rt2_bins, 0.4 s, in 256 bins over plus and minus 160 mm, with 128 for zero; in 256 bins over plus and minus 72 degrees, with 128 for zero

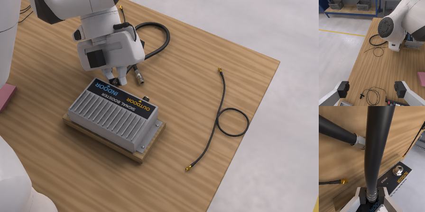R 429 -304 848, -39 -59 -70, 9 -79 61, 19. L 513 51 1084, 33 -67 -66, -93 -36 -9, 80. Camera 31 -690 1553, 47 31 -83, 58 -81 2

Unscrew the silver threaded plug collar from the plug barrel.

0 128 127 128 193 135 131 254 128 129 128 128 128 128 0
